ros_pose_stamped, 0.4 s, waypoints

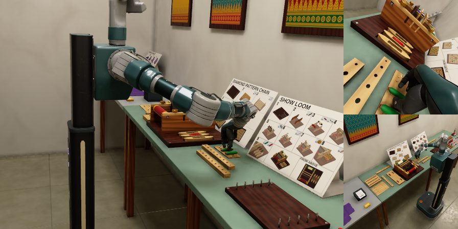R 518 -161 829, 0 0 -100, 2 100 0, 12, tips 15 27 124, 16 66 125, 6 43 74, -10 40 66, -22 39 60. Base. Camera -245 -1470 1348, 34 91 -25, 94 -34 5
pose: {position: {x: 0.5184, y: -0.1614, z: 0.8289}, orientation: {x: -0.008, y: -1.000, z: 0.000, w: 0.000}}
gripper: {position: 0.0123}
thumb: {thumb_x: 0.0152, thumb_y: 0.0275, thumb_z: 0.1241}
index: {index_x: 0.0156, index_y: 0.0665, index_z: 0.1250}
middle: {middle_x: 0.0062, middle_y: 0.0432, middle_z: 0.0743}
ring: {ring_x: -0.0100, ring_y: 0.0405, ring_z: 0.0658}
little: {little_x: -0.0215, little_y: 0.0394, little_z: 0.0595}
base: {forward: 0.0000, left: 0.0000, turn_left: 0.000}

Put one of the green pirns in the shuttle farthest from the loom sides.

pose: {position: {x: 0.5187, y: -0.1616, z: 0.8232}, orientation: {x: -0.008, y: -1.000, z: 0.000, w: 0.000}}
gripper: {position: 0.0125}
thumb: {thumb_x: 0.0153, thumb_y: 0.0274, thumb_z: 0.1241}
index: {index_x: 0.0154, index_y: 0.0668, index_z: 0.1250}
middle: {middle_x: 0.0066, middle_y: 0.0432, middle_z: 0.0737}
ring: {ring_x: -0.0100, ring_y: 0.0405, ring_z: 0.0654}
little: {little_x: -0.0208, little_y: 0.0395, little_z: 0.0589}
base: {forward: 0.0000, left: -0.0001, turn_left: 0.000}
